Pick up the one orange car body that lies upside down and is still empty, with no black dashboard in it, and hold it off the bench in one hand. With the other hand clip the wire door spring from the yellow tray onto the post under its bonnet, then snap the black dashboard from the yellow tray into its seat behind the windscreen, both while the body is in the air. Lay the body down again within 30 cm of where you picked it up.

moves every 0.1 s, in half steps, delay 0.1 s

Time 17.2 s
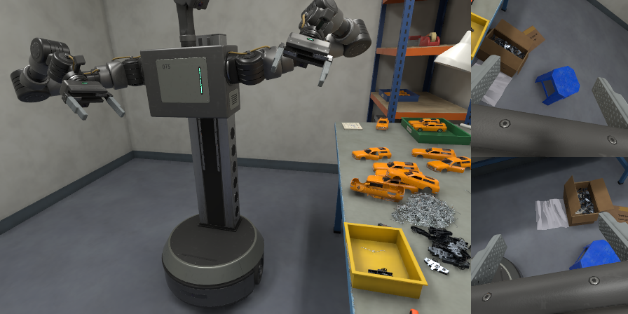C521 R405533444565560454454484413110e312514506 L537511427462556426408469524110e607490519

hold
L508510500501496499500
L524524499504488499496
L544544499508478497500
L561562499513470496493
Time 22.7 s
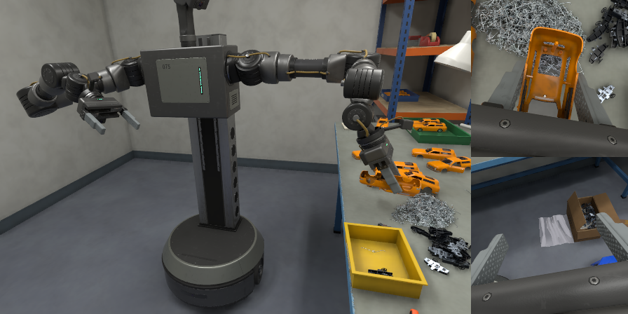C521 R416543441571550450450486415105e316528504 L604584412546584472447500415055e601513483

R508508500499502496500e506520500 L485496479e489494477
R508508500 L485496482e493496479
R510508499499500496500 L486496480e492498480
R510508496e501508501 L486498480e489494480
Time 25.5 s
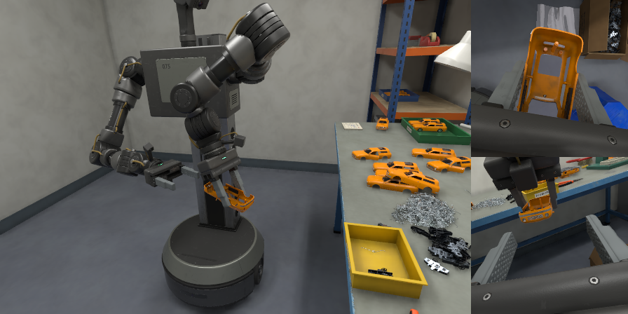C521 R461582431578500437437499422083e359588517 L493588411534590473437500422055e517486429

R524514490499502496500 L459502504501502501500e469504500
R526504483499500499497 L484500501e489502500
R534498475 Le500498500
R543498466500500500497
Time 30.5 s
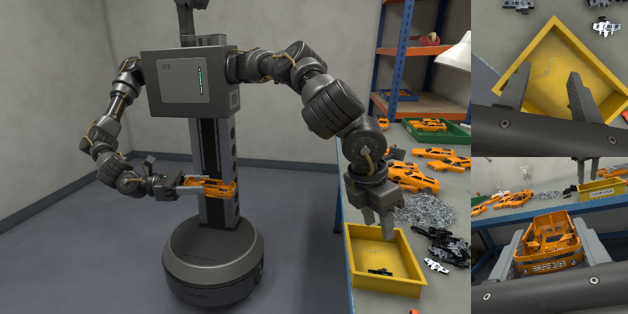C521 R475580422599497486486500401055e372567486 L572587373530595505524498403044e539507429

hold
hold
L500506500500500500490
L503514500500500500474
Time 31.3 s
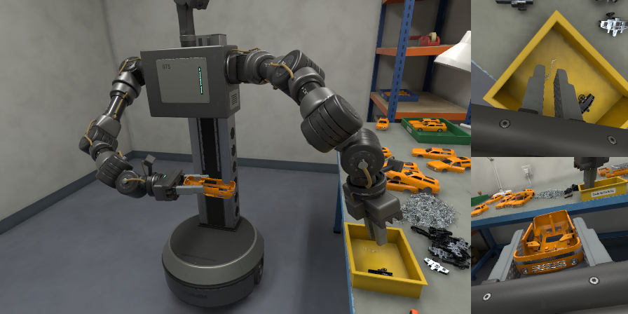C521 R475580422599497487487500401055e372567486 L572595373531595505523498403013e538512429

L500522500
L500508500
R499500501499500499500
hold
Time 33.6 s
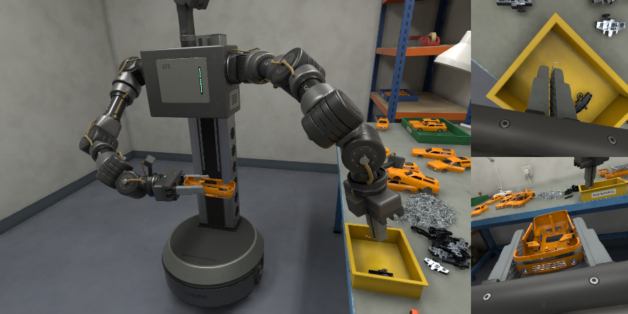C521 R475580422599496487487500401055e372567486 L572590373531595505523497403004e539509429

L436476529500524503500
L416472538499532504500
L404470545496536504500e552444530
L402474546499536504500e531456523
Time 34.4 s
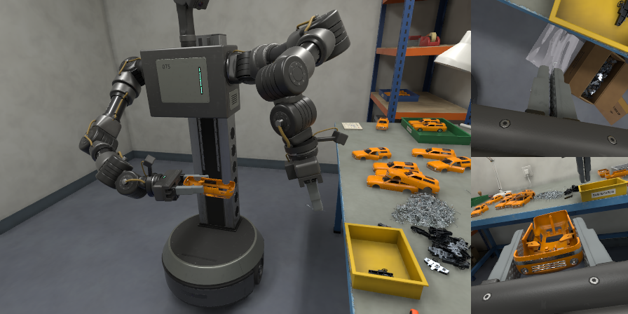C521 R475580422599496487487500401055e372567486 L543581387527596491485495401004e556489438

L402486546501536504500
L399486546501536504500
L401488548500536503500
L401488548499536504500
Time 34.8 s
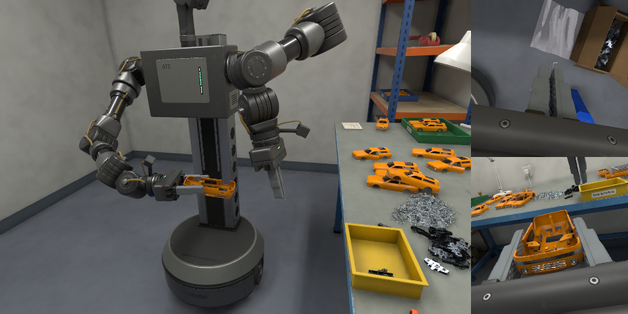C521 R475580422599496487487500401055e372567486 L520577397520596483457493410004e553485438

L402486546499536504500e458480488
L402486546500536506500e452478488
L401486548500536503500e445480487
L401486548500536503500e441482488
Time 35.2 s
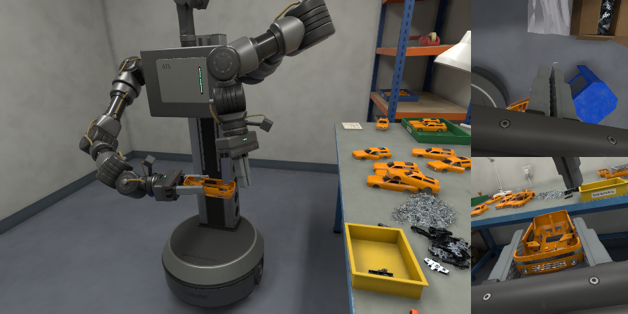C521 R475580422599496487487500401055e372567486 L502575406513596477438490422004e544482435

L401486548499536504500e439482490
L401486548499536504500e439484490
L409494545499534504500e435490491
L421506539500530503500
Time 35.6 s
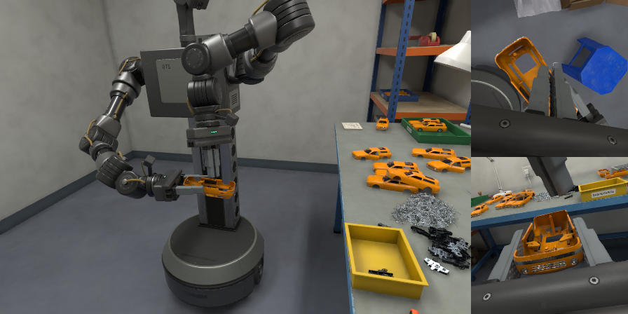C521 R475580422599496487487500401055e372567486 L479571417504596474418488443004e531478433

L448518524500518503500
L477526508
L496518501
hold
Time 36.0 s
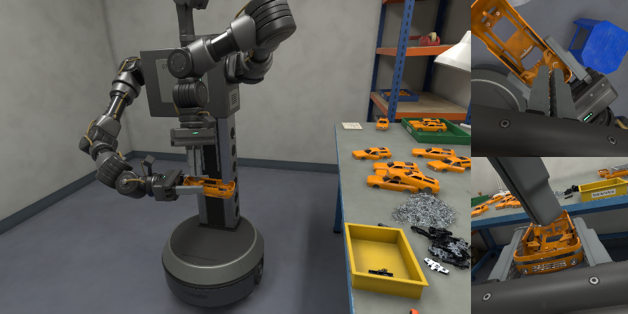C521 R475580422599496487487500401055e372567486 L468573422499596473412486455004e521479431

hold
hold
L499508499499500499500
L500516497499498499500
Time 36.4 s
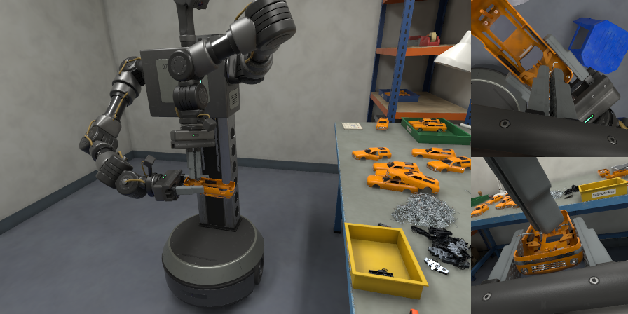C521 R475580423599496487487500401055e372567486 L468575422498596473412486455004e521480431

L499518499
L499516499497498500500
hold
hold
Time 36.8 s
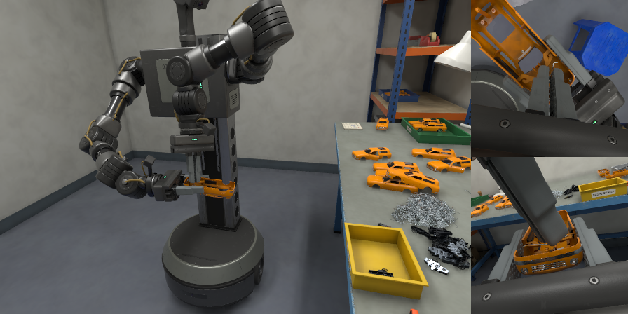C521 R475580422599496487487500401055e372567486 L467578422499596473412486454004e519483430

L500500500
hold
hold
L499500501
hold
L499500501
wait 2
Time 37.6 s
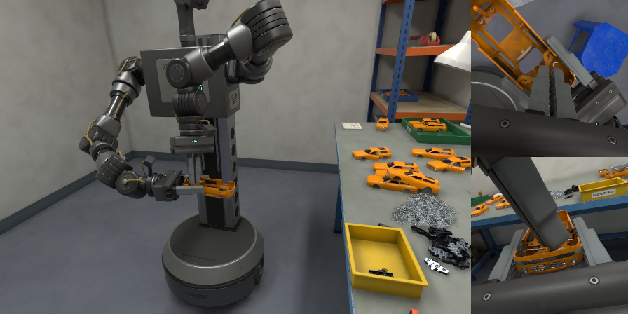C521 R475580422599496487487500401055e372567486 L467579422499596472412486454004e519483430

L500504500
L499506501
hold
hold
L500500500
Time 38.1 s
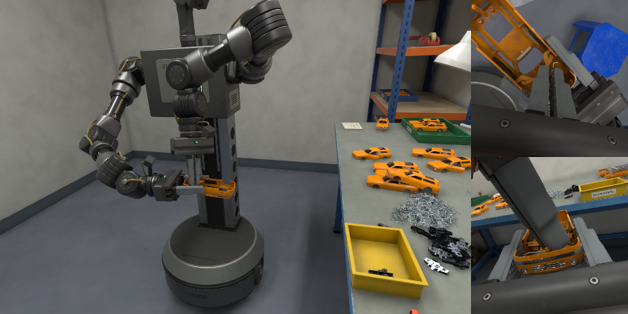C521 R475580422599496487487500401055e372567486 L467580422499596472412486454004e519484430

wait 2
L500504500
L499508501
L499508501
hold
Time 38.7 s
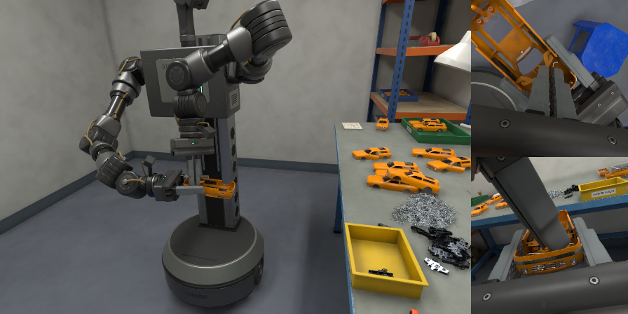C521 R475580422599496487487500401055e372567486 L467580422499596472412486454004e519484430

hold
L501498501
L501494501
hold
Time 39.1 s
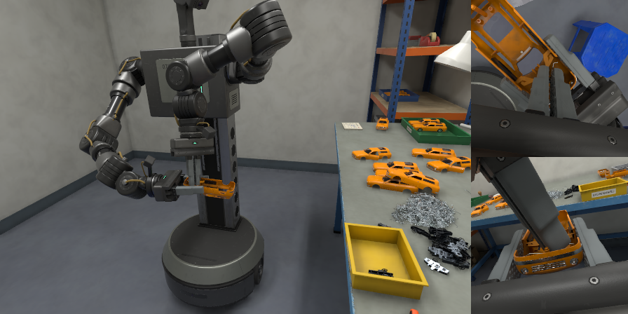C521 R475580422599496487487500401055e372567486 L467580422499596472412486454004e518484430

hold
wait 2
L500502500500500500510
L500502500500500500508
hold
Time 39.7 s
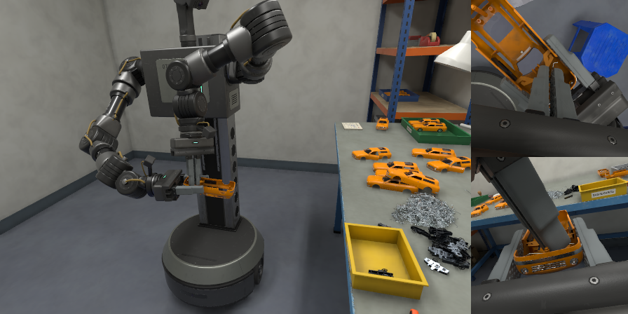C521 R475580422599496487487500401055e372567486 L467580422499596471412486454011e519484430

hold
L501496501
L503476500
L508454497500500500516
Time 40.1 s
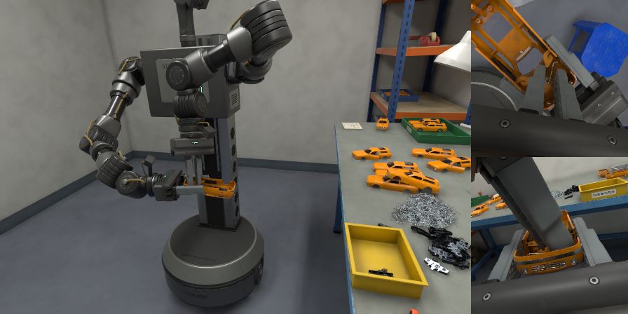C521 R475580422599496487487500401055e372567486 L467580422499596472412486454012e519484430

L534446480499506499500e548460517
L562456461497512497522e579472520
L585474444496518496500e600492522
L594490435496520496508e606510522
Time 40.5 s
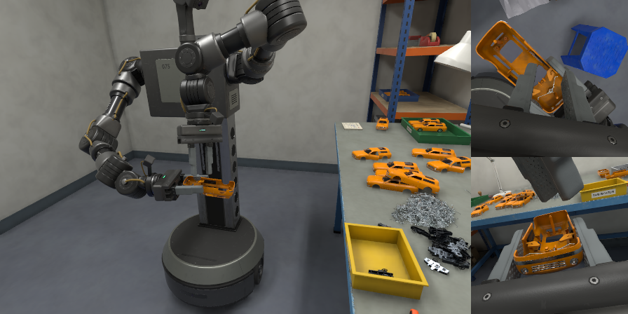C521 R475580423599496487487500401055e372567486 L476570416499595470409486460034e528477433

L596500433494520494500e602522523
L598506434494520494503e600526527
L595512437494522494500e589528530
L596514435493522496500e579528532
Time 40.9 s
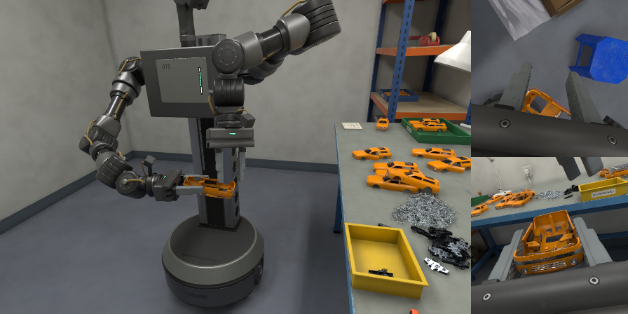C521 R475580422599496487487500401055e372567486 L496570402497595468404488474042e550481438

L596516435493520496500
L595518434493520496500e571542531
L594520435494520494500e563548530
L595518437494520494500
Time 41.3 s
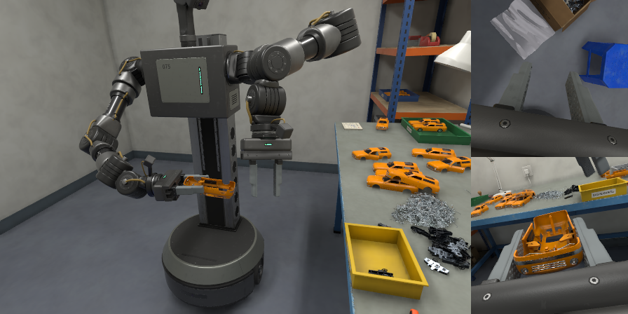C521 R475580422599496487487500401055e372567486 L516574389495593464401491489042e566488444

L596518435493520496500
L594518435493522496500
L594520435493522496500
L594518435493520496500
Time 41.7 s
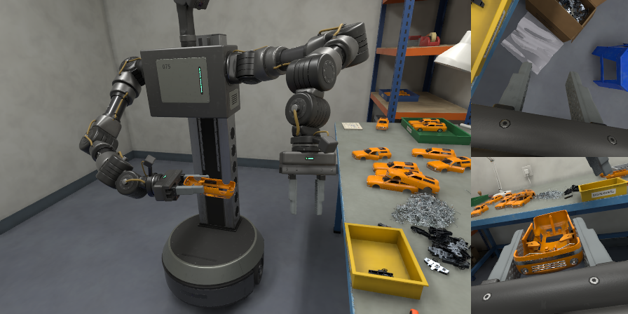C521 R475580422599496487487500401055e372567486 L536578375492592462400494505042e575495449

L594518435493520496500
L592518437492520494500
L589520437493520493500
L581522442494518494500
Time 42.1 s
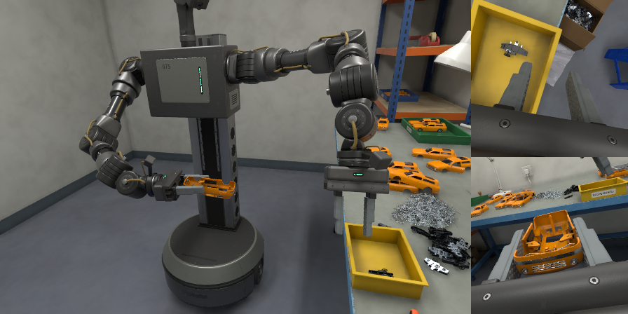C521 R475580422599496487487500401055e372567486 L556582362490591459402498519042e575500449

L551526461497512497500
L523528480499506499500
L504518496
hold
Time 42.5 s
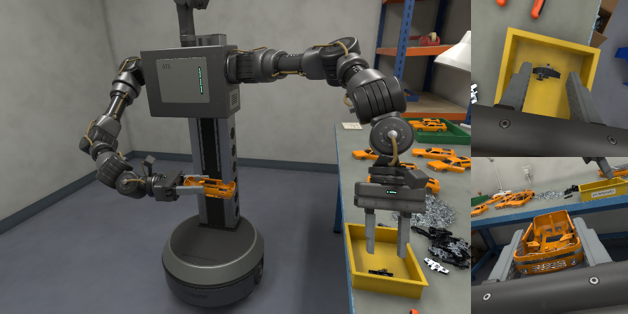C521 R475580422599496487487500401055e372567486 L566587355488590459404500526042e570505444

hold
hold
L499500499
hold
L499512499500500500511
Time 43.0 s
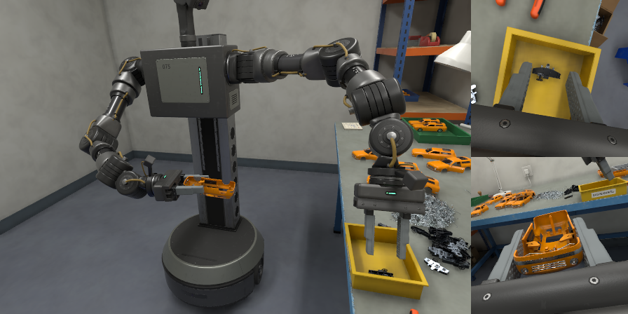C521 R475580422599496487487500401055e372567486 L566588355488590458404500527042e570506444

L497532497
L497546497500500500512
L499548499
L500534500
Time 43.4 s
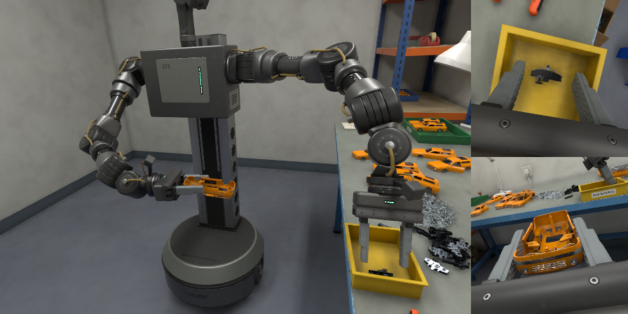C521 R475580422599496487487500401055e372567486 L565594355488590458404500527056e568509443

hold
hold
L500500500
L500500500
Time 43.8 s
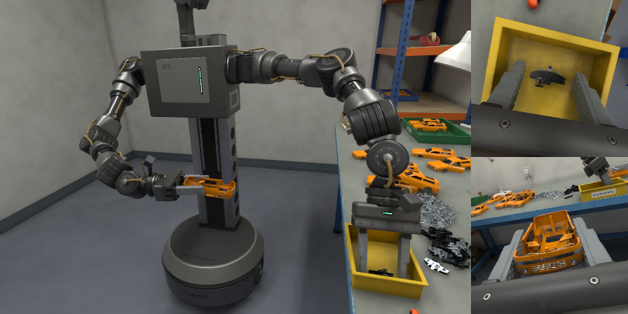C521 R475580422599496487487500401055e372567486 L565598355488590458404500527056e568512443

L500504500
L500506500
L499508501
hold
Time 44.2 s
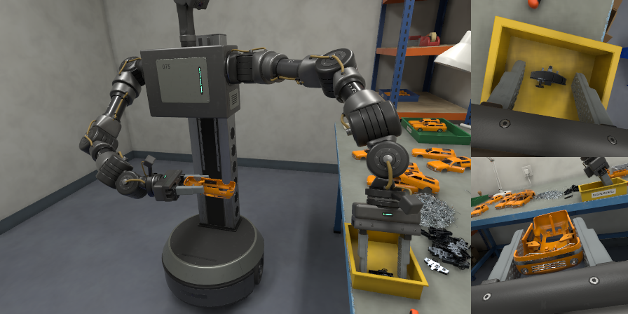C521 R475580422599496487487500401055e372567486 L565599354488590458404500527056e567512442

L501500501
hold
L500500500500500500460
L500500500500500500460
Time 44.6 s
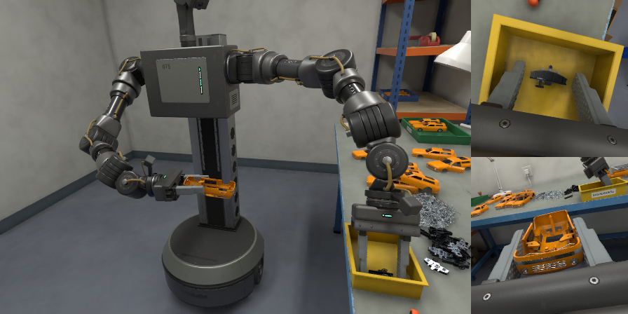C521 R475580422599496487487500401055e372567486 L565600355488590458404500527056e567513443

L500500500500500500460
L500500500500500500490
L500500500500500500490
L500500500500500500490
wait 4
L501490513
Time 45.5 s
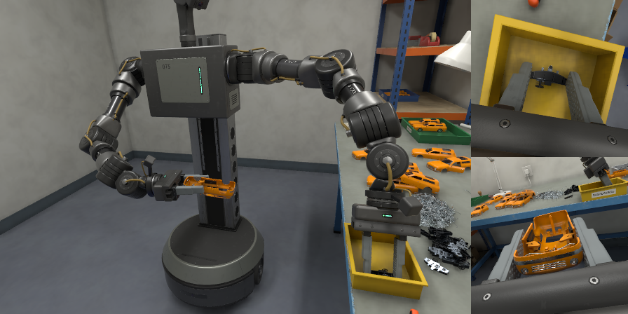C521 R475580422599496487487500401055e372567486 L566600354488590458404500527042e567513442

L504482530
L508484545
L510492555
L510498561
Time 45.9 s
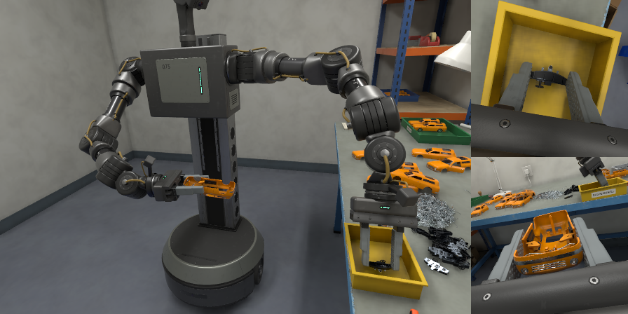C521 R475580422599496487487500401055e372567486 L566597360489590458404500526042e574510447

L510502558
L507508538
L503516517500500500514
L500514503
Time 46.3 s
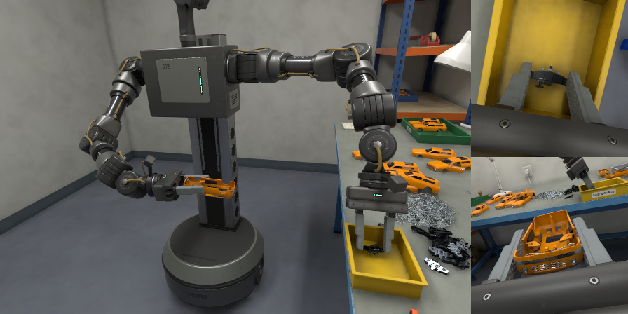C521 R475580422599496487487500401055e372567486 L568597370489590458404500526042e583509456

hold
hold
L499496501
L500484500
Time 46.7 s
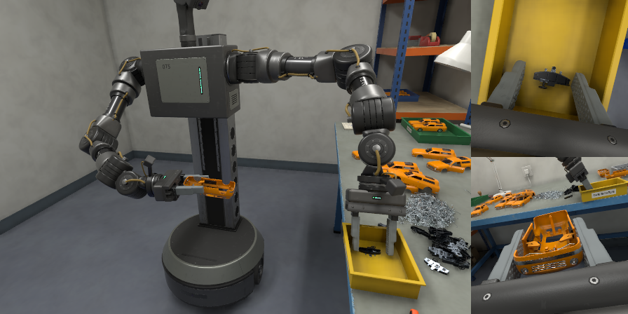C521 R475580422599496487487500401055e372567486 L569599371489590458404500526056e583510456

L500472500500498500500
L500470500503486503500
L501476501507474504500
L501486501511466506500
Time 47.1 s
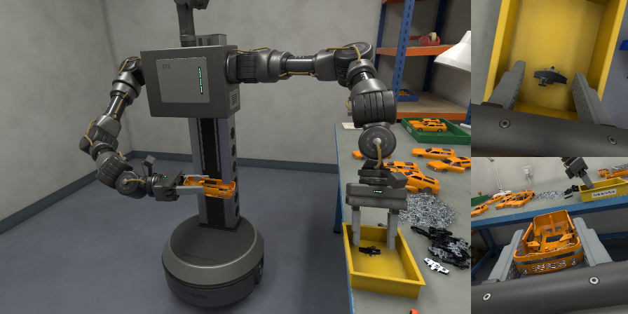C521 R475580422599496487487500401055e372567486 L569595371490590458403499523056e584508457

L501492501511464506497
L500496500511464506500
L501496501511462506500
L501496501511462506500
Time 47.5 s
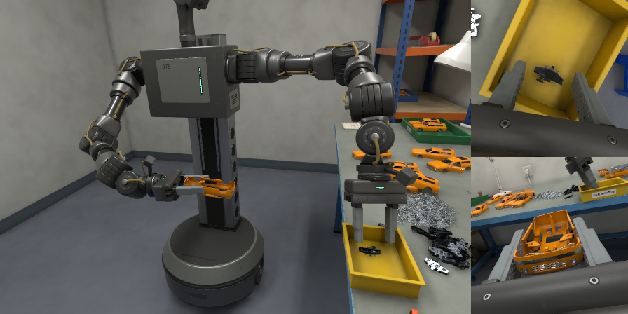C521 R475580422599496487487500401055e372567486 L569593371495592462400495501055e581507454

L501496501510462504500
L500496503511464506500
L500494503511464506497
L501494501511462506500e476492479
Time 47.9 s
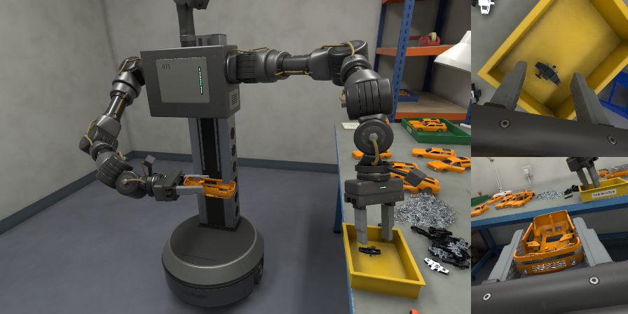C521 R475580422599496487487500401055e372567486 L569592371501595470405491470053e577506450

L500494503511462506500
L499494501511464506500
L500496503511464506500
L499496501510462504500
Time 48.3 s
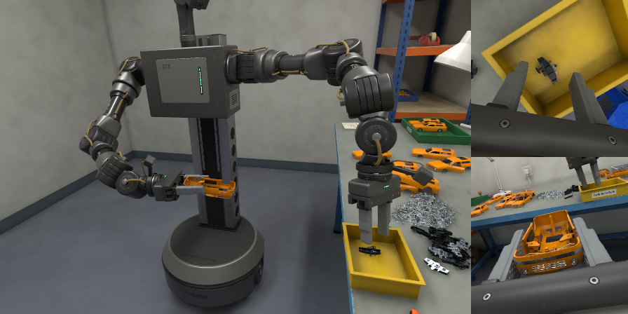C521 R475580422599496487487500401055e372567486 L569591372503598478417490445050e571506445

L500494503510462504497
L500494503511464506500
L499494501511464506496
L499496501511462506500
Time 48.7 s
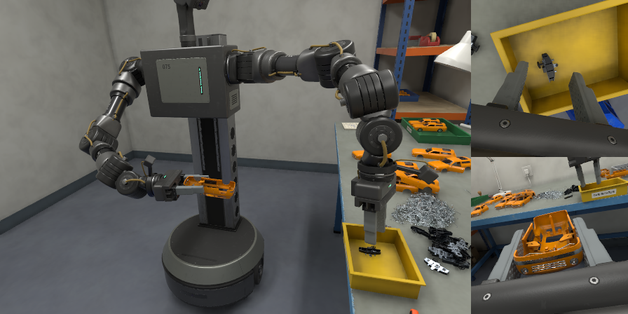C521 R475580422599496487487500401055e372567486 L569590372504599486435492425047e565506441

L499496501511462506500
L499496504511464506500e435512469
L497494503510464504500e429516469
L499494501508470503500
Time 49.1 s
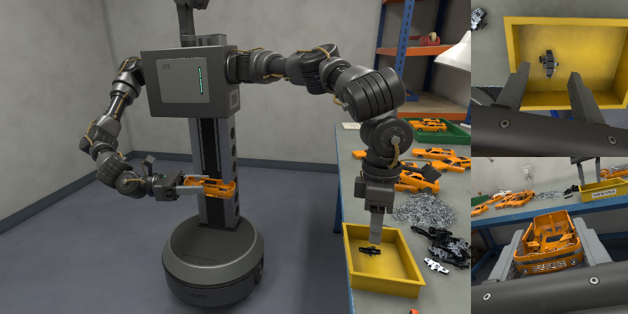C521 R475580422599496487487500401055e372567486 L569590372502600494455496411046e553509434

L499496501506478503500
L500498500503488503500
L501500501501496501500
hold
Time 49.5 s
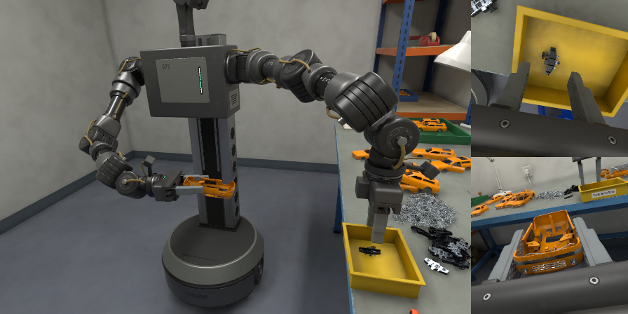C521 R475580422599496487487500401055e372567486 L569589372500600500473500404046e543512431

hold
L496520501500500500486
L492540503500500500482
L494550503
